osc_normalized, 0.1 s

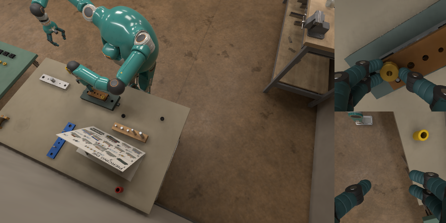R 294 -372 1068, 1 0 -100, 100 0 1, 53, tips 0 -36 145, 12 34 146, -12 34 146. L 413 4 941, 1 0 -100, 31 95 1, 20, tips 0 20 145, 12 -18 147, -12 -17 147. Base. Camera 579 846 1983, -31 -26 -92, -61 79 -2

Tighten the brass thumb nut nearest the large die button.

[0.000, 0.000, 0.000, 0.000, 0.000, 0.000, 0.16, 0.000, 0.000, 0.000, 0.000, 0.000, 0.000, 0.000, 0.000, 0.000, 0.004, -0.003, 0.001, -0.002, -0.001, -0.352, 0.96, 0.000, -0.036, -0.022, 0.000, 0.026, -0.016, 0.000, 0.024, -0.012, 0.000, 0.000, 0.000]
